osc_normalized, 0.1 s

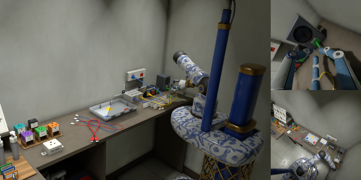R 588 -323 863, 90 6 -43, -42 -18 -89, 19, tips 0 -17 146, 15 9 146, -15 9 146. Base. Camera -658 1169 1556, 71 -61 -36, -64 -77 5

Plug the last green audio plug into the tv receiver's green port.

[-0.067, 0.037, 0.030, 0.012, 0.060, 0.070, 0.74, 0.000, 0.000, 0.000, 0.000, 0.000, 0.000, 0.000, 0.000, 0.000, 0.000, 0.000, 0.000]
